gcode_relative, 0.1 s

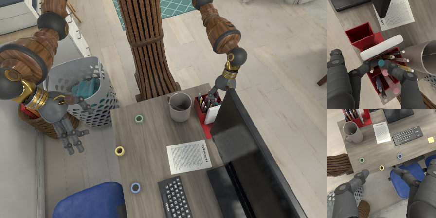R 679 -370 390, 19 44 -88, 94 -34 3, 58, tips 0 -39 145, 23 103 129, 0 37 147, -23 103 129. L 661 159 141, 31 -36 -88, -56 -82 14, 8, tips 0 13 144, 23 -93 138, 0 -13 146, -23 -93 137. Camera 1010 -177 928, -46 10 -88, 33 94 -7

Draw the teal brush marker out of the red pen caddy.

T2 G91 G1 X0.0 Y0.0 Z0.0 A0.0 B0.0 C0.0 S0.0
T2 M100 (index) 0.0 1.9 1.1
